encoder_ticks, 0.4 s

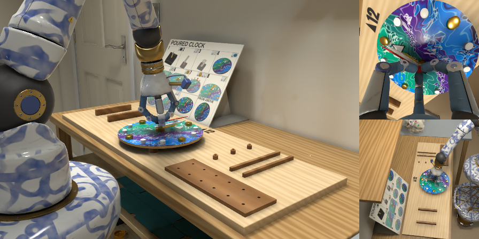R joints -8 26 25 112 -24 38 -133, 468 211 69, 16 2 -99, -99 -3 -16, 9, tips 0 -12 131, 12 6 132, -11 6 131. Torso joints 491. Base. Camera -56 -595 355, 57 78 -28, 81 -59 -1
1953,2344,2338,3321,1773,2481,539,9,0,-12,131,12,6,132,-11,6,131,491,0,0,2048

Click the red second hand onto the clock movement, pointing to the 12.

1952,2343,2337,3327,1772,2477,541,0,0,-6,127,-1,0,123,2,1,122,490,0,0,2048
